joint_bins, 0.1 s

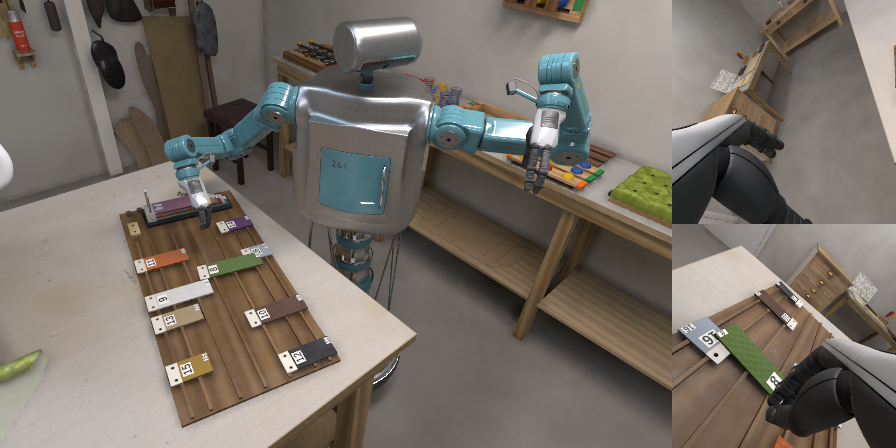R joints -25 36 45 128 79 -87 -42, 283 -403 114, 0 0 -100, 75 67 0, 0, tips 15 40 124, 21 53 126, 4 54 125. L joints -8 87 72 123 100 -108 32, 314 411 450, 0 0 -100, -100 0 0, 96, tips 15 12 123, 21 -106 124, 4 -106 125. Torso joints 321. Base. Camera 1277 176 937, -79 -15 -59, -23 97 5

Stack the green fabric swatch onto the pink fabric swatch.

133 129 119 129 122 131 136 67 128 124 128 128 132 128 128 131 128 128 128 128 128 128 128 128 255 128 128 128 128 128 128 128 128 128 128 128 128 128
